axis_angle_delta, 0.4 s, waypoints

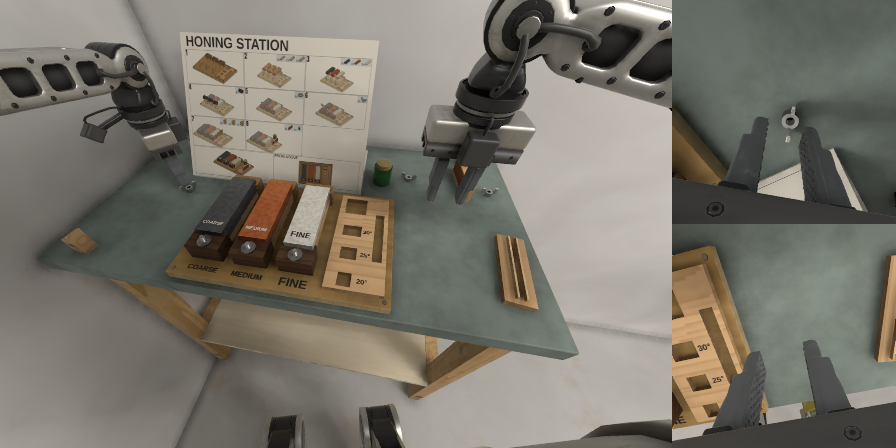R 390 -201 132, 0 0 -100, -26 -97 0, 32. L 587 295 51, 0 0 -100, 85 53 0, 27. Base. Head -5 48. Camera 118 -7 383, 66 -6 -75, -9 -100 0

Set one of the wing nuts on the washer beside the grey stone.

right position: 0.0 0.0 0.0; rotation: -0.93 -0.04 -0.36 0.2
left position: 0.2 0.0 -0.3; rotation: -0.07 -0.13 0.99 1.4
base: 0.0 0.0 0.0
